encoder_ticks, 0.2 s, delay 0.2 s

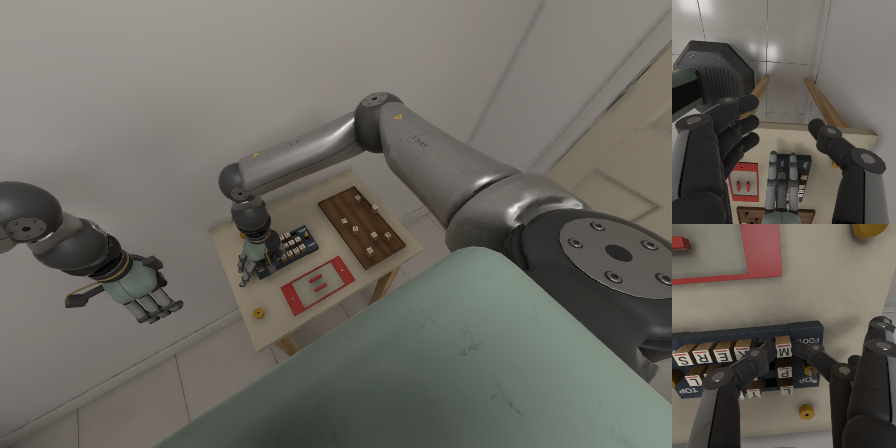R joints 81 17 -105 92 -71 -8 75, 481 -35 841, -1 5 -100, 0 100 5, 11, tips 0 -15 144, 23 89 140, 0 13 146, -23 78 145. L joints 103 40 -115 114 -71 2 -18, 471 200 948, 0 0 -100, 100 0 0, 52, tips 0 35 145, 23 -34 147, 0 -34 147, -23 -34 147. Torso joints 785. Base. Head -31 56. Camera 117 -36 1500, 48 -29 -83, -52 -85 0
2968,2241,858,3100,1246,1952,2896,11,0,-15,144,23,89,140,0,13,146,-23,78,145,3220,2509,740,3346,1240,2076,1838,52,0,35,145,23,-34,147,0,-34,147,-23,-34,147,785,0,0,2048,1691,2682

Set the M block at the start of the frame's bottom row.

2968,2241,858,3100,1246,1952,2896,14,0,-18,145,23,89,140,0,14,146,-23,78,145,3220,2509,740,3346,1240,2076,1839,51,0,35,145,23,-34,146,0,-34,146,-23,-34,146,785,0,0,2048,1691,2682
